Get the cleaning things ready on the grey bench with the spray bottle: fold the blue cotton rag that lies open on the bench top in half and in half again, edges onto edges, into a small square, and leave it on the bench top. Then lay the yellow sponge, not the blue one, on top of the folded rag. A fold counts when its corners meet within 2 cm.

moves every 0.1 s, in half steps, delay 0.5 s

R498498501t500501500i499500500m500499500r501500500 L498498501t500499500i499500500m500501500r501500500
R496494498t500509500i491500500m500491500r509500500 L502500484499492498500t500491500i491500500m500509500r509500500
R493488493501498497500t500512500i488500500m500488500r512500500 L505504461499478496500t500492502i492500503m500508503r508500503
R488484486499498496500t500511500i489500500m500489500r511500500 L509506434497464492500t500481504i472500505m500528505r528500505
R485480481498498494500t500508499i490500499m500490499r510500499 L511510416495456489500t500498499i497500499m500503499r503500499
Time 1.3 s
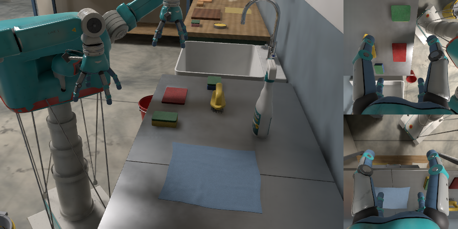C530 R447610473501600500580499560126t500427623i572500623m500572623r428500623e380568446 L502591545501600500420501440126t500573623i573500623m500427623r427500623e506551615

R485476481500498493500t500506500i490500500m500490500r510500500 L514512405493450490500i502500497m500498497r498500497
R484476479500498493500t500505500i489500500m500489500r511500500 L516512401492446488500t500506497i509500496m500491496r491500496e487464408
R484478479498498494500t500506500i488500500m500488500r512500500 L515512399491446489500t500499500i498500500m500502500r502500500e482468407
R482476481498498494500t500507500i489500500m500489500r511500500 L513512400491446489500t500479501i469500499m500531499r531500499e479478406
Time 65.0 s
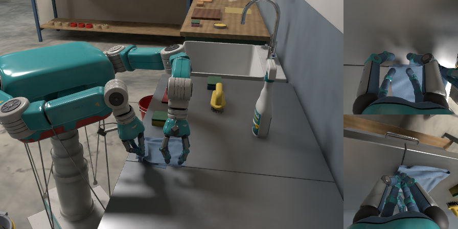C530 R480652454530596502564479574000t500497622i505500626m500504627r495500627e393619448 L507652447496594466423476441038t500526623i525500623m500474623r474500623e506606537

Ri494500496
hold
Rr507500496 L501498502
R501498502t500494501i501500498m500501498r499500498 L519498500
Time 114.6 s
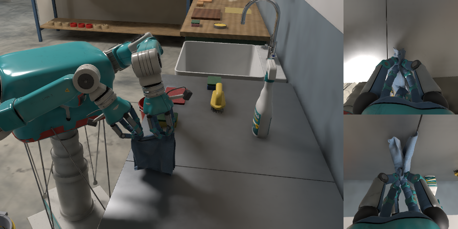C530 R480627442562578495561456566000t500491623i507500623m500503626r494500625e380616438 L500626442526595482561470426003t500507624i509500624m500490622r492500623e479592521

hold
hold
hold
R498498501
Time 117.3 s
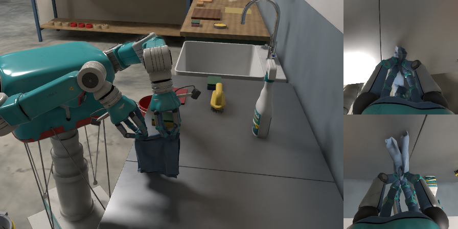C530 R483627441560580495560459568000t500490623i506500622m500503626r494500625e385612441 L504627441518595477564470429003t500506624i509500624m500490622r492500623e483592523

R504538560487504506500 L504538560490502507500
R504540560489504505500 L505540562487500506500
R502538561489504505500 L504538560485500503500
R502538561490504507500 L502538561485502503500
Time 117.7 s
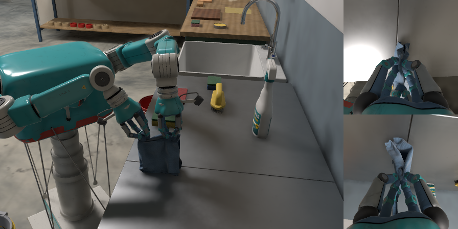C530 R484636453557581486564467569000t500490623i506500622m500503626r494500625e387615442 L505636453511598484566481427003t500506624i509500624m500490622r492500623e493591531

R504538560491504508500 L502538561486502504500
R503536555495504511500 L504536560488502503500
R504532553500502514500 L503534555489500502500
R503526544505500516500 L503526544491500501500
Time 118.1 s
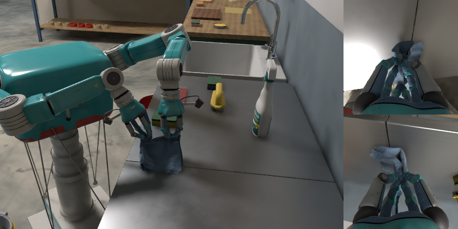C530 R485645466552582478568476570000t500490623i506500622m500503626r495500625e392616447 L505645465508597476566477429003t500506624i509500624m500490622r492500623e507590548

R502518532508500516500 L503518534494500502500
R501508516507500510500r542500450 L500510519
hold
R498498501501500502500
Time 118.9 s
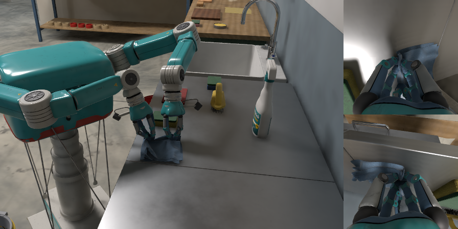C530 R486657484538589476572488568000t500490623i506500622m500503626r495500624e403619461 L506658484505592462566469432003t500506624i509500624m500490622r492500623e518594573

R498500501
L500496500
hold
hold
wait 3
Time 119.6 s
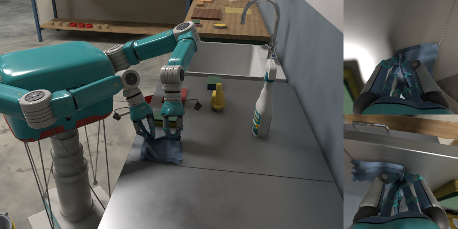C530 R486657484538589476572488568000t500490623i506500622m500503626r495500624e403619461 L506657483505593462566469432003t500506624i509500624m500490622r492500623e518594573

hold
R498498501
R498496501t500524482i469500472m500463464r534500466
R498494501t500494500i498500497m500489490r507500493
R497494502t500458503i539500505m500523502r468500503
R497492502t500443499i556500502m500561498r443500500
R498490501t500447497i560500499m500562499r441500499
R498494504t500472495i548500495m500549496
R498498504t500492498i545500492m500523495r481500496
R496494501t500501500i544500489
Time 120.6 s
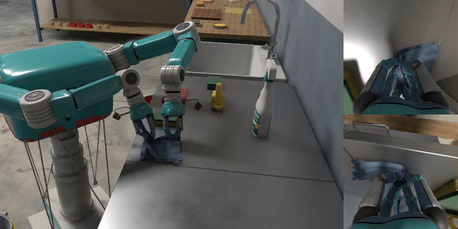C530 R486657484537590476572488568002t500487623i507500622m500503625r493500624e403619461 L506658483505593463566469432002t500506623i509500624m500490622r492500623e518594572

R492486496i543500487m500506498 Lt500470475i460500460m500537466r537500464
R488476489498498501500i538500486m500505498 Lt500468472i458500455m500539461r540500459
R488466479497496499500i525500488m500504498 Lt500466470i457500452m500540458r541500456
R490456466498492497500i494500503
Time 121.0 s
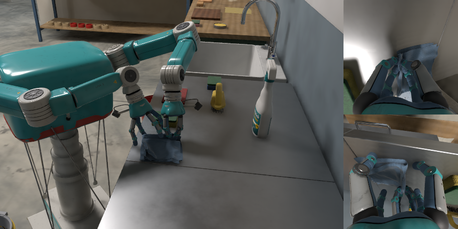C530 R486654484538589476572488568115t500432623i543500625m500560625r437500624e403617461 L506657483505593462566469432002t500506623i509500624m500490622r492500623e518594573

R492456455498484494500i481500509 L498498501499500498500
R497464449496478491500i478500511m500499501 Lt500470475i460500460m500537466r537500464
R506470448493472490500i485500506 Li459500459m500537465r538500463
R517476453489468491500m500498501 Lt500469474i459500458m500538464
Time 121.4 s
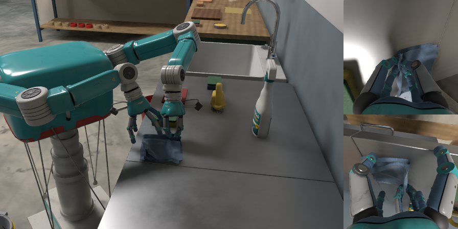C530 R484651482536590477571489569119t500434623i586500614m500567623r434500623e402616460 L506657483504593463566469432003t500506624i509500624m500490622r492500623e518594572

R526480459486468490500 L499496503t500468473i458500457m500538463r539500461
R531484463485468491500 Lt500468472i458500456m500539462r539500460
R530486466480468492500 Li458500455m500539461r540500459
R528488470478468493500 Lt500467471i457500454m500540460r540500458
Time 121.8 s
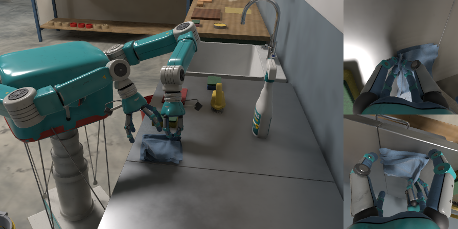C530 R483644474542588479563488577121t500434623i574500620m500568622r434500623e397613453 L506658483505593462566469432003t500506624i509500624m500490622r492500623e518594572

R527490472478470493500 Lt500467470i457500452m500540459r541500457
R527492472478470493500 Lm500540458r541500456
R527494475477470494500
R524496479476472492500
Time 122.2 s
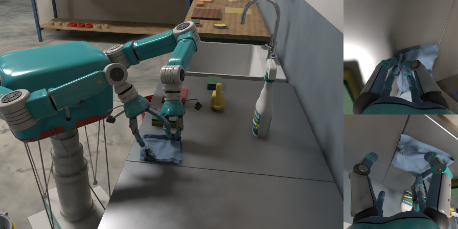C530 R489639463554582483539494592119t500434623i567500623m500566623r434500623e394613450 L506657483505593462566469432003t500506624i509500624m500490622r492500623e518594573

R522498483476474492500
R522498486474474493500
R522500490474474493500
R523500492474474493500e504500502
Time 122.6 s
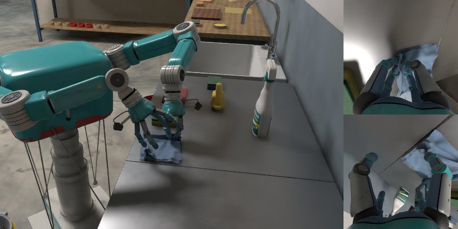C530 R496638457562576483517508598119t500434623i567500623m500566623r434500623e394614449 L506657483505593462566469432002t500506623i509500624m500490622r492500623e518594573

R524500493472476494500
R523500495472478494500 L498496501
R525502498474478493500
R527504497477480494500
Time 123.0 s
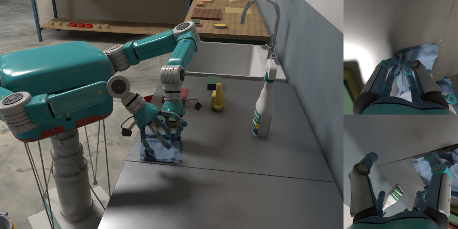C530 R501638453569570482498526596119t500434623i567500623m500566623r434500623e394615450 L506657483505593462566469432002t500506623i509500624m500490622r492500623e518594573

R527508497479484494500
R527512497486490497500
R524516496492496498500
R518516498
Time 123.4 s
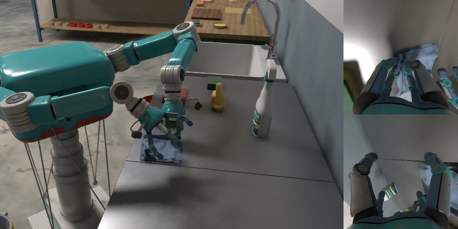C530 R507638451576563482483545587119t500434623i567500623m500566623r434500623e395616451 L506657483505593462566469432002t500506623i509500624m500490622r492500623e518594573

R509516499
R503508501
hold
R499498503
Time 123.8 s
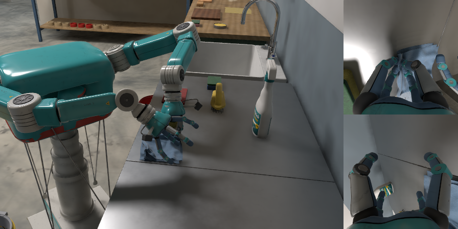C530 R513641450579558482476557579119t500434623i567500623m500566623r434500623e398618454 L506657483505593462566469432002t500506623i509500624m500490622r492500623e518594573

hold
hold
R498496501
R498504501
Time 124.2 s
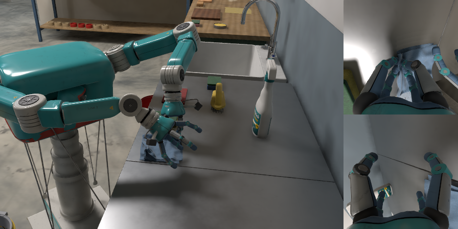C530 R515644450580558482476558578119t500434623i567500623m500566623r434500623e400620456 L506657483505593462566469432002t500506623i509500624m500490622r492500623e518594573

R500520500
R501532502
R501530502
R499518503
hold
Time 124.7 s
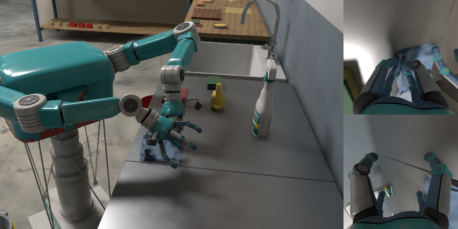C530 R515644450579558481476558578119t500434623i567500623m500566623r434500623e400620457 L506657483505593462566469432002t500506623i509500624m500490622r492500623e518594573

hold
hold
L501498504
Rm500502499 L502498506
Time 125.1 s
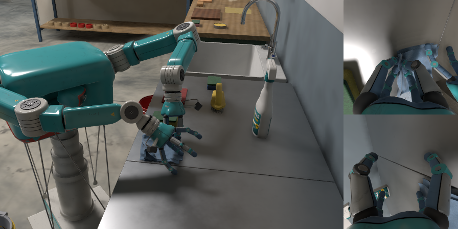C530 R516650450580558481476558578119t500434623i566500623m500566623r434500623e401623457 L506657483505593462566469432002t500506623i509500624m500490622r492500623e518594573

Ri501500500m500503499 L502498511
L503496512
L502496511
Ri502500500 L501498509
Rm500504499 L502498506
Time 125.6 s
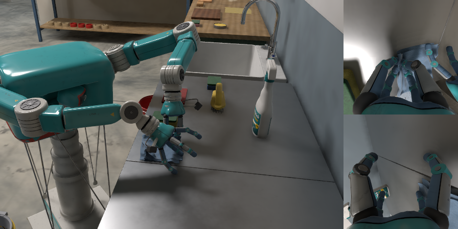C530 R515650450580558482476558578118t500434623i565500623m500565623r434500623e400624457 L506657484505593462566469432002t500506623i509500624m500490622r492500623e518594573

hold
hold
Ri503500500m500505500
hold
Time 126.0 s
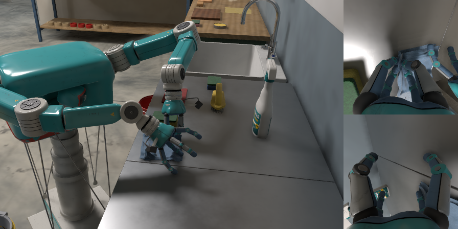C530 R515650450580558481476558578117t500434623i565500623m500565623r434500623e400624457 L507657486505592462566469432002t500506623i509500624m500490622r492500623e518594575

Rm500505499
hold
Rm500506498 Lt500467471i457500454m500540460r540500458
Ri504500499 L499496503t500483487i471500476m500526480r526500479
Rm500506498 Lt500513501i503500498m500491501r493500500
Ri504500498m500507498 L499494503t500545503i543500502m500450502r453500503
L499492503t500561499i559500497m500442499r441500499
R500504500 L501492504t500551496i556500496m500447497r445500497
R500500500i504500498m500507497 L502496506t500525495i530500495m500466494r472500495
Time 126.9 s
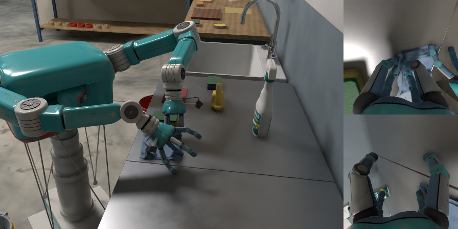C530 R515650450579558481476558578118t500434623i565500624m500565624r434500623e400623457 L507657486505592462566469432002t500506624i509500624m500490622r492500623e519595576

R500492500 L502500506t500506499i510500498m500474494r491500498
R498484501i504500499m500507497 L501498504t500499501i501500500m500480494
R499478503i501500500m500504498 L498488504m500485495r501500501
R499478503i498500501m500497501 L498476504i499500500r501500500
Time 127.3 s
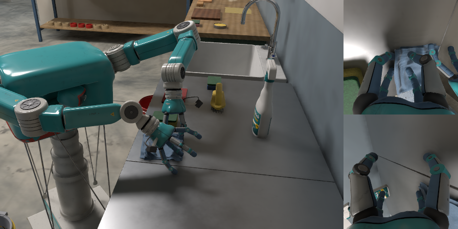C530 R515650450580558481476558578118t500434623i566500623m500565624r434500623e400623457 L507656487505592462566468432065t500541627i536500628m500463626r462500627e518594576

R497478502m500495502 L498464504m500506502r501500500
R494476502i497500501 L499458506m500511504
R494472502 L498448508m500511504
R489466502 L498444516m500507503
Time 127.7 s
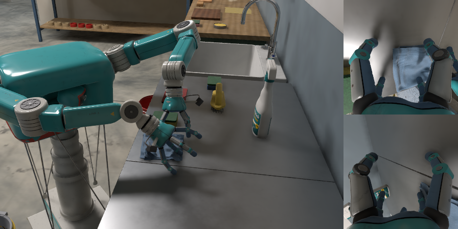C530 R515649450579558482476557578123t500434623i569500622m500570622r434500623e400623456 L507655487505593463566469432121t500565623i565500623m500431621r434500623e518594577

R482464502501500502500 L493446526504502499500e490476518
R476464499503500505500 L487452535510504501500m500502501
R470470494506502508500 L483462543518504502500
R467478493507504510500 L482472548524504501500
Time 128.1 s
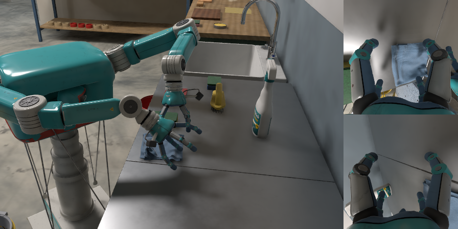C530 R515645450580558481476558578121t500434623i568500623m500568623r434500623e400621456 L507649488505592462566469432123t500564623i565500623m500428620r436500623e518592578

R466482492507504510500 L482478548524506501500
R467486493507504510500 L480480547524506501500
R471490495506502508500 L484482544523506502500
R473492496506502508500 L485484539518504502500
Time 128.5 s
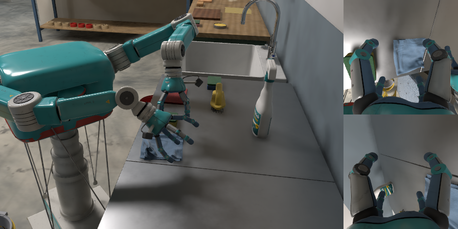C530 R512638450579559482476556579120t500434623i567500623m500567623r434500623e398617454 L506638493504594465565471430116t500564623i564500623m500435623r436500623e516587582

R477494494506502508500 L486486533516504502500
R479492497504502507500 L487488530516504502500
R482494498503502505500 L489490527513502501500
R486496497502502503500 L492492520510502501500
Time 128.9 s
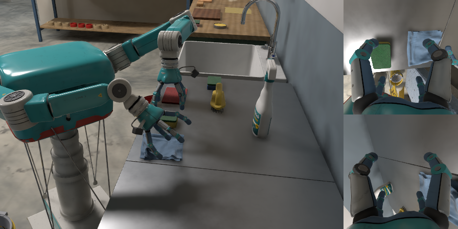C530 R505635448574565483474551582120t500434623i567500623m500567623r434500623e394614450 L502634502503598480563483425116t500564623i564500623m500435623r436500623e515585583

R492498498e494490494 L496494512
Re497492499 Le496494501
hold
hold
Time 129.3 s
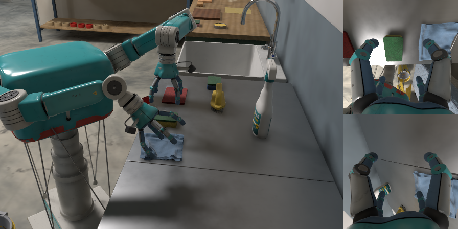C530 R499634447569570484472546584120t500434623i567500623m500567623r434500623e392612448 L499631511501600495561496421116t500564623i564500623m500435623r436500623e514583584

hold
hold
L497500502
R499498503
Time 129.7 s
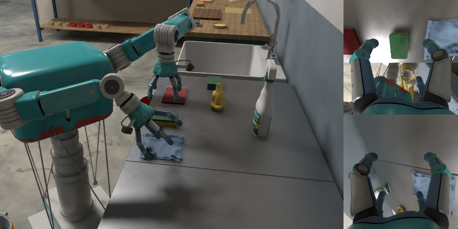C530 R498634446568572484472545585120t500434623i567500623m500567623r434500623e391611447 L498630514500600500560500420116t500564623i564500623m500435623r436500623e513583584

hold
hold
hold
R502504525499498506500
R507512551498496508500
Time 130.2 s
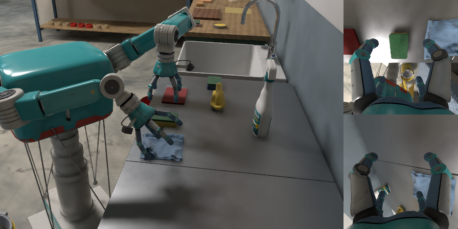C530 R498634446568572485472545585120t500434623i567500623m500567623r434500623e391611447 L498630514500600500560500420116t500564623i564500623m500435623r436500623e513582584

R513516570498496511500
R514516575499496513500
R513516570498494511500
R509514561498494511500
R507510551498496508500
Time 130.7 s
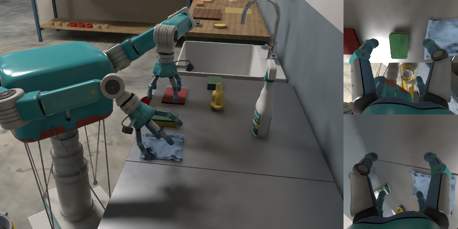C530 R498634446568572485472545585120t500434623i567500623m500567623r434500623e392611448 L498630514500600500560500420116t500564623i564500623m500435623r436500623e513582584

R507508539499498506500
R503504522499498503500
hold
hold
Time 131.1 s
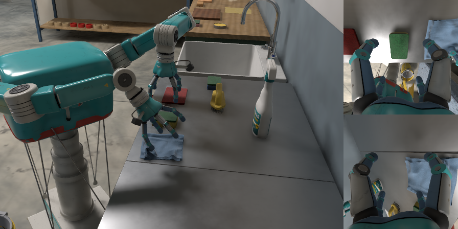C530 R501639463561578486464543583120t500434623i567500623m500567623r434500623e398611455 L498630514500600500560500420116t500564623i564500623m500435623r436500623e513582584

hold
hold
hold
R506498491509514496500
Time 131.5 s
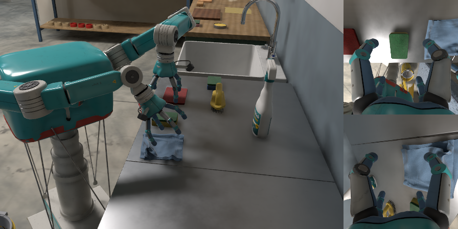C530 R502642471558581487460542582120t500434623i567500623m500567623r434500623e402610460 L498630514500600500560500420116t500564623i564500623m500435623r436500623e513582584

R511502481517526493500
R510506479521530491500
R507508478521530491500
R505512478522530493500
R500516481519526492500
R490514488513518494500
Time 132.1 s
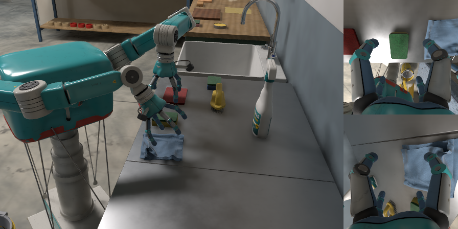C530 R502642470558580487464540584120t500434623i567500623m500567623r434500623e402611461 L498630514500600500560500420116t500564623i564500623m500435623r436500623e513582584

R476510492
R469504497502502499500
R466502499e472498466
R466502499
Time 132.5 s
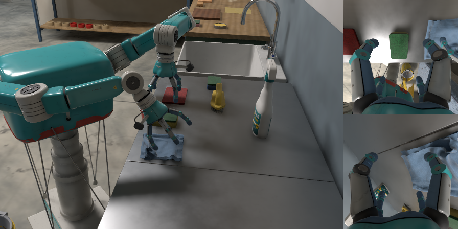C530 R504644465559579486486527595120t500434623i567500623m500567623r434500623e402614460 L498630514500600500560500420116t500564623i564500623m500435623r436500623e513582584

R468506499
R478514500
R491518501
hold
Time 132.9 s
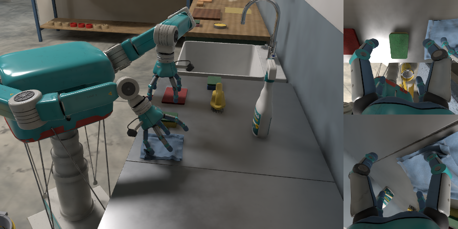C530 R501647463561578486495521598120t500434623i567500623m500567623r434500623e398616454 L498630514500600500560500420116t500564623i564500623m500435623r436500623e513582584

R499508503
R501506502
R501504502i504500499
R501496502i505500499
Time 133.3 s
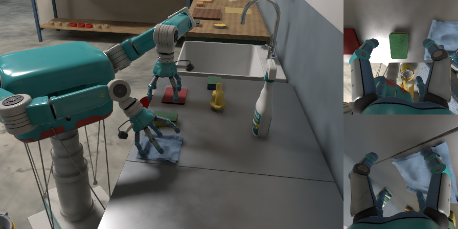C530 R494649462561578486495521598120t500434623i566500623m500567623r434500623e393617448 L498630514500600500560500420116t500564623i564500623m500435623r436500623e513582584

R501486502i506500499
R501470502
R501454502
R508450502500500500500i499500500
R517456503
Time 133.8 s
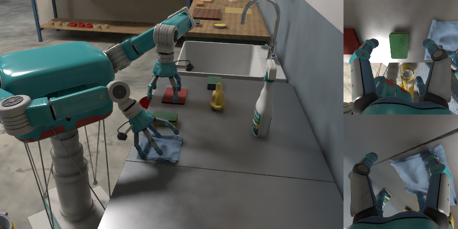C530 R494650462560579486495521598119t500434623i563500624m500567623r434500623e393617448 L498630514500600500560500420116t500564623i564500623m500435623r436500623e513582584

R520466508
R517476508
R511486505
hold
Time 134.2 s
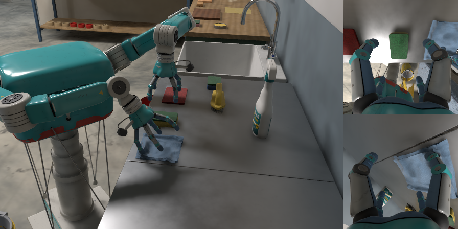C530 R494644462560579486495521598119t500434623i568500623m500567623r434500623e393614449 L498630514500600500560500420116t500564623i564500623m500435623r436500623e513582584

hold
hold
hold
R486504507
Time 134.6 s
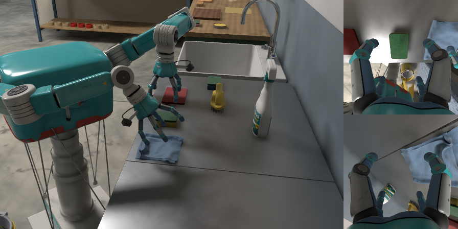C530 R498638463560579487495521598120t500434623i567500623m500567623r434500623e397611454 L498630514500600500560500420116t500564623i564500623m500435623r436500623e513582584

R474512512
R471518510
R474524505
R479528497
R483530492
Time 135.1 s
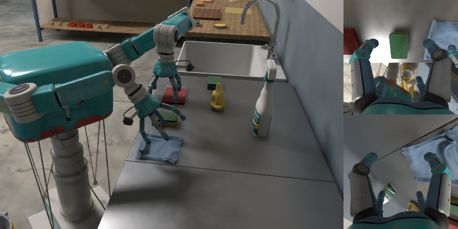C530 R499637464560579486495521598120t500434623i567500623m500567623r434500623e397610454 L498630514500600500560500420116t500564623i564500623m500435623r436500623e513582584

R485528491
R486528493
R491524497
R496520498
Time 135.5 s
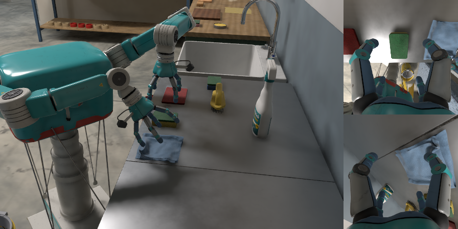C530 R493641465560579486495521598120t500434623i567500623m500567623r434500623e394613449 L498630514500600500560500420116t500564623i564500623m500435623r436500623e513582584

R498512501
hold
Ri505500499
Ri506500499
